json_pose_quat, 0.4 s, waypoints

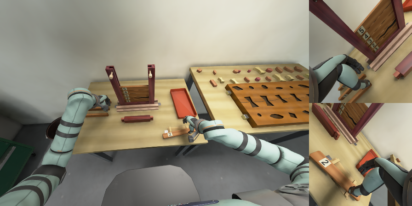R 365 -228 800, 0 0 -100, 99 11 0, 49, tips 13 8 104, 18 70 105, 4 70 106. L 505 214 856, -4 -1 -100, -100 7 4, 29, tips 13 -19 105, 18 -60 106, 3 -60 105. Base. Camera 146 -9 1345, 60 -8 -80, -11 -99 2
{"right": {"position": [0.365, -0.228, 0.800], "rotation": [0.000, -0.666, -0.746, 0.001], "gripper": 0.049, "thumb": [0.013, 0.008, 0.104], "index": [0.018, 0.070, 0.105], "middle": [0.004, 0.070, 0.106]}, "left": {"position": [0.505, 0.214, 0.856], "rotation": [0.021, 0.681, -0.732, -0.010], "gripper": 0.029, "thumb": [0.013, -0.019, 0.105], "index": [0.018, -0.060, 0.106], "middle": [0.003, -0.060, 0.105]}, "base": [0.000, 0.000, 0.000]}

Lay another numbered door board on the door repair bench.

{"right": {"position": [0.365, -0.229, 0.800], "rotation": [0.001, -0.666, -0.746, 0.000], "gripper": 0.048, "thumb": [0.012, 0.008, 0.104]}, "left": {"position": [0.532, 0.086, 0.929], "rotation": [0.014, 0.682, -0.731, -0.011], "gripper": 0.030, "middle": [0.003, -0.061, 0.104]}}
